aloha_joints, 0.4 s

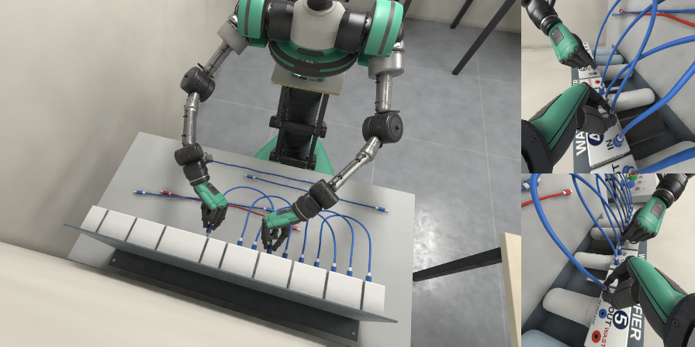R joints 58 32 -42 73 71 -49 -82, 699 -164 205, 73 -8 -68, 11 99 0, 2, tips 10 35 124, 16 59 126, 7 45 63, -10 43 57, -22 42 52. L joints 63 16 -46 63 65 -46 -83, 714 28 206, 76 -1 -65, 1 100 0, 1, tips 18 -37 124, 15 -60 126, 6 -45 63, -10 -43 56, -22 -41 51. Torso joints 302. Base. Camera 890 66 1022, -43 -14 -89, -27 96 -2
[1.101, 0.273, -0.805, 1.093, 1.139, -0.803, -1.456, 0.01, 0.018, -0.037, 0.124, 0.015, -0.060, 0.126, 0.006, -0.045, 0.063, -0.010, -0.043, 0.056, -0.022, -0.041, 0.051, 1.012, 0.566, -0.736, 1.278, 1.240, -0.848, -1.428, 0.02, 0.010, 0.035, 0.124, 0.016, 0.059, 0.126, 0.007, 0.045, 0.063, -0.010, 0.043, 0.057, -0.022, 0.042, 0.052, 0.302, 0.000, 0.000, 0.000]

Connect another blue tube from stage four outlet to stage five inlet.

[1.105, 0.268, -0.803, 1.078, 1.144, -0.800, -1.467, 0.00, 0.014, -0.054, 0.117, 0.019, -0.040, 0.118, 0.006, -0.045, 0.063, -0.010, -0.043, 0.056, -0.021, -0.041, 0.051, 1.024, 0.556, -0.748, 1.272, 1.188, -0.848, -1.354, 0.00, 0.013, 0.043, 0.122, 0.017, 0.052, 0.123, 0.007, 0.045, 0.063, -0.010, 0.043, 0.057, -0.022, 0.042, 0.052, 0.302, 0.000, 0.000, 0.000]
